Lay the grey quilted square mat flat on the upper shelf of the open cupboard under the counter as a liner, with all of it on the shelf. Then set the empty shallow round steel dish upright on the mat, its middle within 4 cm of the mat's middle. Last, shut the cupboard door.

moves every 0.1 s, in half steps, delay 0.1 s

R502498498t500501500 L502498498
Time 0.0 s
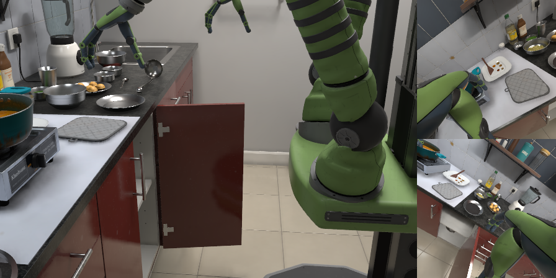C522 R519562667500600500400500510118t515472641i523610644m506610644e621491614 L441566543500600500600500490118t515527641i523390644m506390644e541497480

R493502489502496502500t500506502i500494500m500494500 L501490486
R476510476502488502500t500511502i500488500m500488500 L499480466
R448524451505476507500t500511504i500488500m500488500 L496462437
R420536428507464509500t500512501i500488500m500488500 L493446409
R398548408509454513500t500510500i500488500m500488500 L490434389
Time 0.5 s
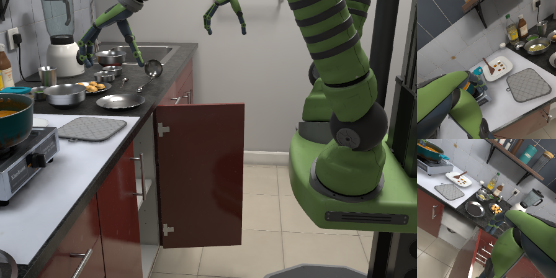C522 R515564665499600501400499505103t515482644i523599644m506600644e620491615 L441564539500600500600500490118t515527641i523390644m506390644e542496477

R387554399511448513500t500506498i500488500m500488500 L491428379
R383556395511446515500t500505499i500488500m500488500 L493432385
R382556392511446515500t500506501i500488500m500488500 L495440401
R382556392511446515500i500495500m500495500 L497458429
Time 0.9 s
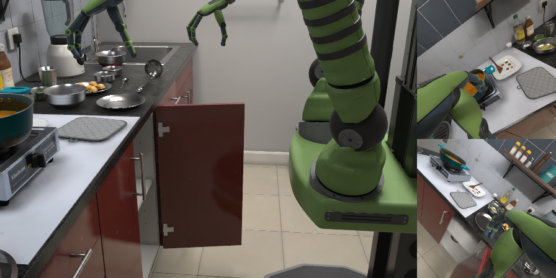C522 R501570653493600504402494483081t515491644i523587644m506587644e612492625 L439555524500600500600500490118t515527641i523390644m506390644e547495469

R380558392513446515500t500508499i500495500m500495500
R379558394513446515500t500506500i500498500
R379558394511446515500t499500500i500499500m500499500
R381558394511446515500t500507502i500494499m500497499
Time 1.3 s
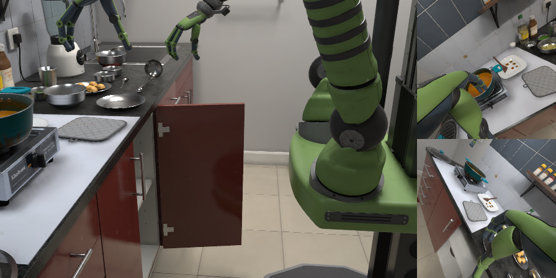C522 R479581634483598508414489451064t515498645i523577644m506578644e596493634 L438549513500600500600500490118t515527641i523390644m506390644e549495466

R381558394511444515500t500503501i500499500m500499500
R379558394510444517500t500504500
R379556396510444517500t500502499
R379556396510446517500t500506501i500496499m500498499
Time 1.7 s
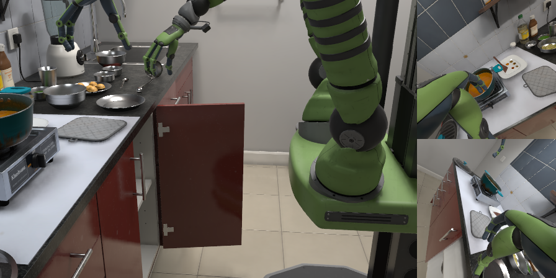C522 R459590618473596507433487427058t515503646i523575644m506576644e574497639 L438549513500600500600500490118t515527641i523390644m506390644e549495466

R379556396511446515500t500502500i500501500m500501500
R379558396511446515500m500501500
R379558396511446515500
R379558398511446515500
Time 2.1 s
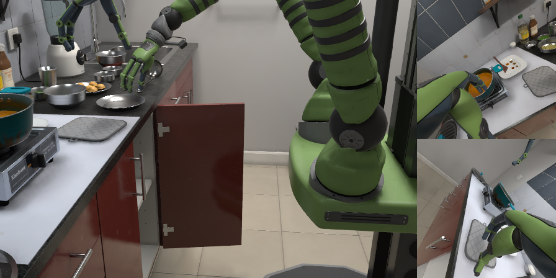C522 R441598604465594504455487412054t515506646i523574644m506576643e550507641 L438549513500600500600500490118t515527641i523390644m506390644e549495466

R379558398511446515500
R386562405511450515500
R395570418509456513500
R419574442507468511500
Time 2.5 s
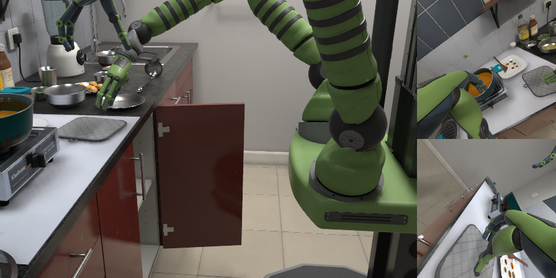C522 R419608586457590497487491401056t515506646i523576644m506577644e528522636 L438549513500600500600500490118t515527641i523390644m506390644e549495466

R443576466503480506500
R467566485
R484554497
R494534499
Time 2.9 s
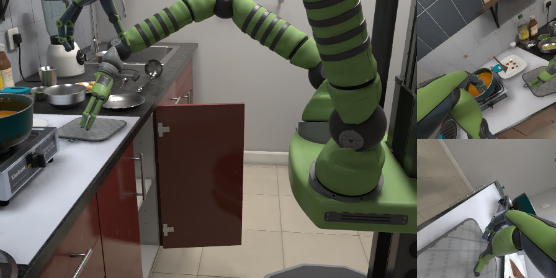C522 R408620578455589494502494400056t515506646i523576644m506577644e515536632 L438549513500600500600500490118t515527641i523390644m506390644e549495466

R500518500t500499500
hold
hold
hold
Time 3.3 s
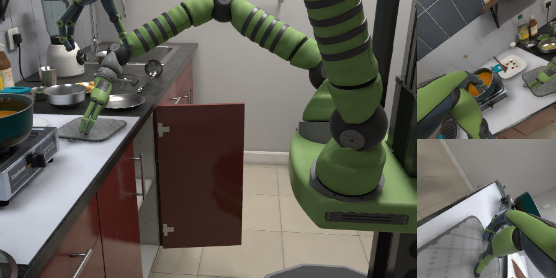C522 R407622578454588493502493400056t514505646i522575643m506577644e513538632 L438549513500600500600500490118t515527641i523390644m506390644e549495466

Ri501502501
hold
Rt501501500 L502498500
Ri501503501
Rt502501500 L504496500
Ri502503502
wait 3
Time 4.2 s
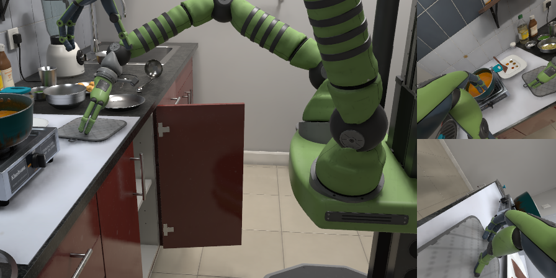C522 R407622578454588493502493400056t515505646i523576644m506577644e513538632 L438548513500600500600500490118t515527641i523390644m506390644e549495466

R522518500i501504501
R542516498
R567514494
R583512492
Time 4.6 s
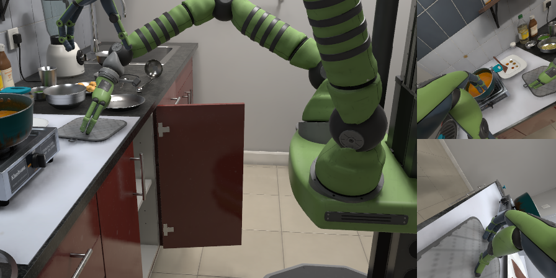C522 R409622578453588493502493400056t513505646i522577644m506577644e514537633 L438549513500600500600500490118t515527641i523390644m506390644e549495466

R591508493t504500500
R591508493i503502501 L502498500
R587506492
R579504493t504499500i502500501
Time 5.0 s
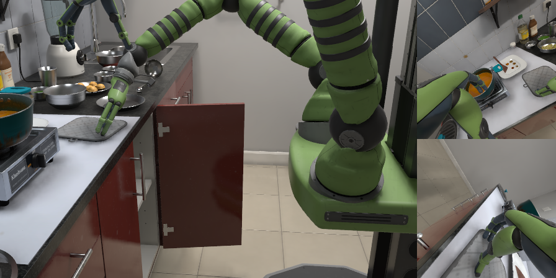C522 R422622577453588493502493400057t514506646i523578644m506577644e521531638 L438548513500600500600500490118t515527641i523390644m506390644e549495466

R559504495
L502498498
R520506500i501499500
hold
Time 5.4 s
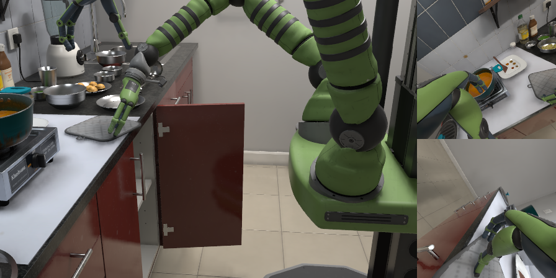C522 R430622576453588493502493400058t515505646i525579645m506577644e526527641 L438548513500600500600500490118t515527641i523390644m506390644e549495466

R508504501i500498499
Rt504500500i499498499
Ri499498499
R510504501
R524506498
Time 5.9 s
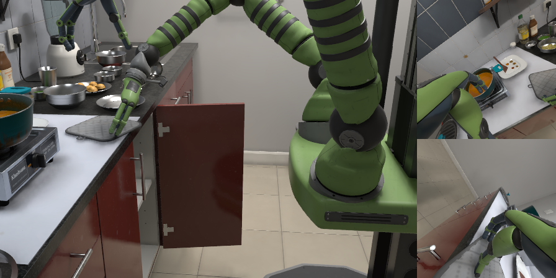C522 R430622576454588494503494400057t514505646i524576644m506577644e526526641 L438548513500600500600500490118t515527641i523390644m506390644e549495466

R540506498t505500500i499499500
R557506495i499500500
R565506494
R567506494
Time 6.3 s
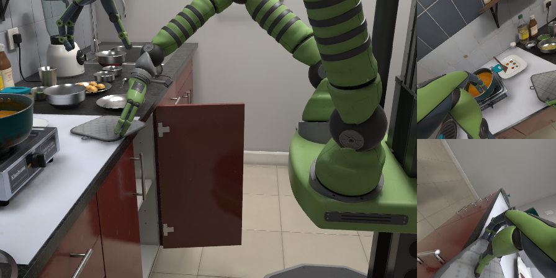C522 R435622575453588494502494400056t514505646i523576644m506577644e529525642 L438548513500600500600500490118t515527641i523390644m506390644e549495466

R559506495 L502498500
R540506498
hold
hold
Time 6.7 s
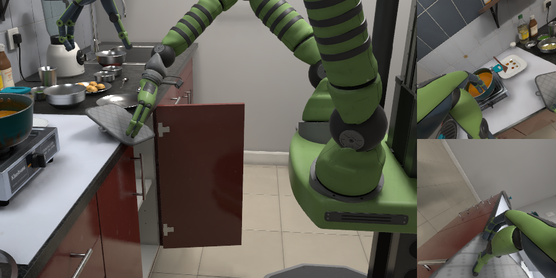C522 R443623575454588494502494400056t518505646i523576644m506577644e533522645 L438548513500600500600500490118t515527641i523390644m506390644e549495466

Rt500499500
Rt499499500
hold
Rt498500500
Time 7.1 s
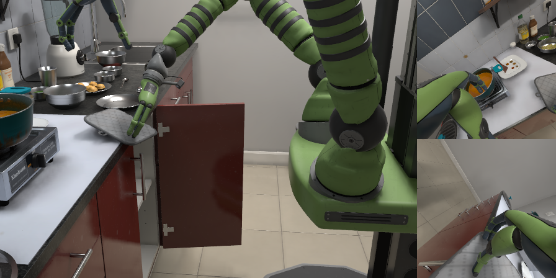C522 R444623575454589494502494400056t518505646i523576644m506577644e533522645 L438548513500600500600500490118t515527641i523390644m506390644e549495466

R504494500t498503500i500497500m500497500
R504476500t497505500i500495500m500495500
R510458501506500499500
R519450508526498498500t499505500i500495500m500495500
R529454517551496497500t500505500i500496500m500495500e537418403
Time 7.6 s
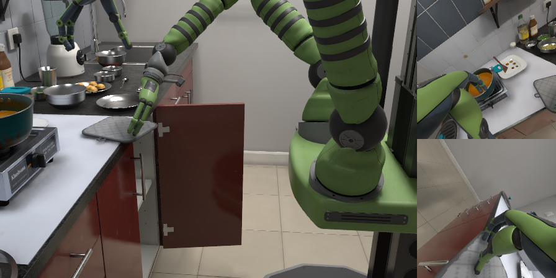C522 R444621575454589494502494400048t515510646i523572644m506572643e535520645 L438548513500600500600500490118t515527641i523390644m506390644e549495466

R536464523569494494500t500503501i500498500m500499500e535418383
R539476530579494493500t500511501i500493498m500497499e529434382
R538486528585494494500t499500500i500499500m500499500e515452381
R535498515589494494500t500498499e498470375
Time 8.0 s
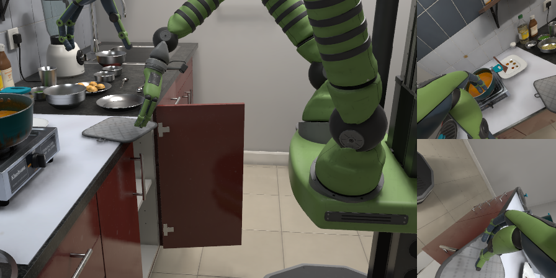C522 R449616579457588519506523403037t515516647i523567643m506569643e540508629 L438548513500600500600500490118t515527641i523390644m506390644e549495466

R527510490593494495500t500495499e474490353
R518524459595494495500
R507538428595494495500
R501548404595494497500
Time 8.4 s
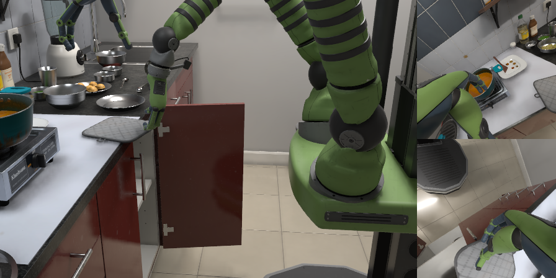C522 R454616581459572555511565425037t515515646i523567644m506568643e538505609 L438548513500600500600500490118t515527641i523390644m506390644e549495466

R495556407585494498500
R490560439564494498500
R488554473540496500500
R492536495520498500500
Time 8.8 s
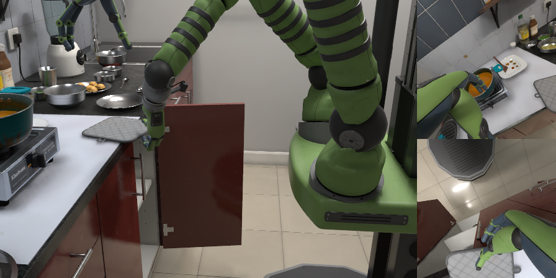C522 R453622569458541581515591461037t515515646i523567644m506568643e528516577 L438548513500600500600500490118t515527641i523390644m506390644e549495466

hold
hold
hold
hold
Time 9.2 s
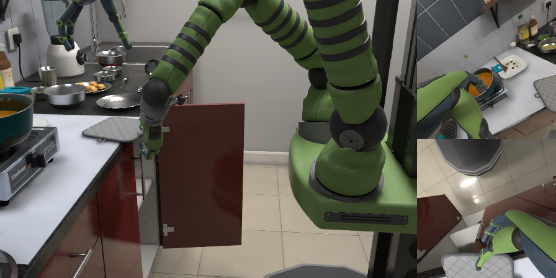C522 R452627569457534584516594470037t515515646i523567644m506568643e526521571 L438548513500600500600500490118t515527641i523390644m506390644e549495466

hold
hold
hold
R504498502
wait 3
R509498493500494500500
R516498483500488500500
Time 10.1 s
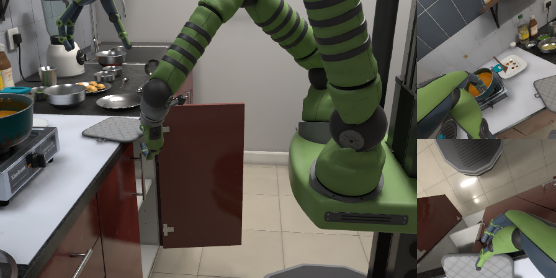C522 R452627569457534584516594470037t515515646i523567644m506568643e526521571 L438548513500600500600500490118t515527641i523390644m506390644e549495466

R516498481500486500500
hold
hold
hold
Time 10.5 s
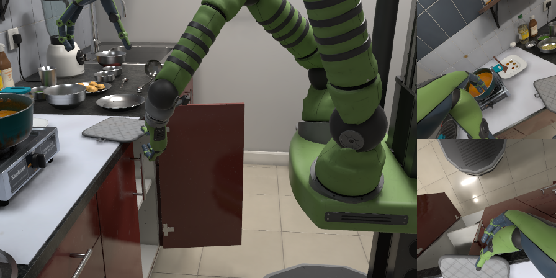C522 R454627566452534581518594471037t515515646i523567644m506568643e527520570 L438548513500600500600500490118t515527641i523390644m506390644e549495466

hold
R494498518t500503500i500498500m500498500
R483498535t500505500i500495500m500495500
R473498554t500505500
R466498561t500505500i500495500m500495500
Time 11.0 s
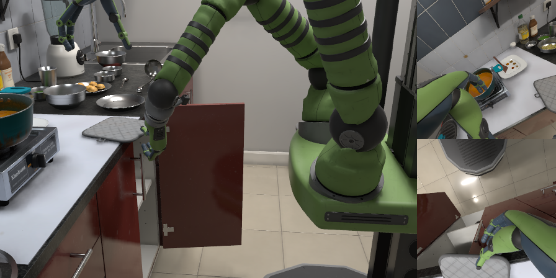C522 R453627568452534581518594471033t515518647i523565644m506566643e527519571 L438548513500600500600500490118t515527641i523390644m506390644e549495466

R466498563t500505500i500495500m500495500
R468498557t500505500i500495500
R478498540t500505500i500495500m500495500
Rt500505500i500495500m500495500
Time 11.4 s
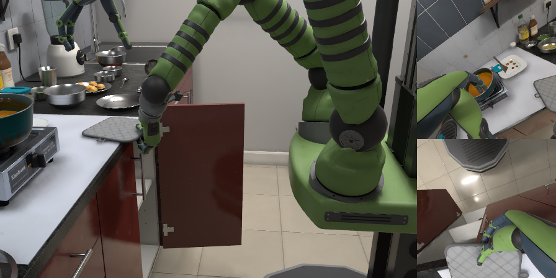C522 R447627577452534581518594471020t515524647i523559644m506559643e525520576 L438548513500600500600500490118t515527641i523390644m506390644e549495466

Rt500505500i500495500m500495500
Rt500504499i500495500m500495500
Rt500498500i500495500m500495500
R502496502t500501500i500499500m501500500
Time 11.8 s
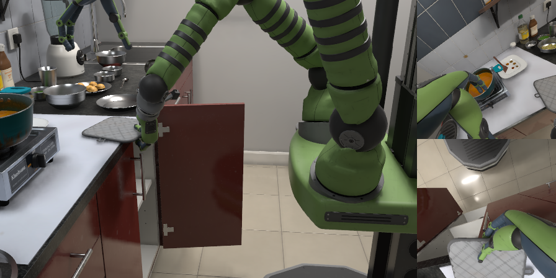C522 R446627580452534581518594471011t515528646i523553644m506554644e524520577 L438548513500600500600500490118t515527641i523390644m506390644e549495466

R504486502t500508500i499495497m500499498
R506474501t501519499i498492496m500497498
R506464501t501523498i498488494m499494497
R506460501t502520498
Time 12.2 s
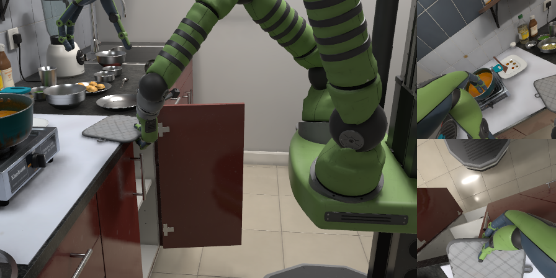C522 R446625580452534581518594471008t515530646i523552644m506554643e525519578 L438548513500600500600500490118t515527641i523390644m506390644e549495466

R506470501t502520498i498487494m500491496
Rt503520498i497487495
hold
hold
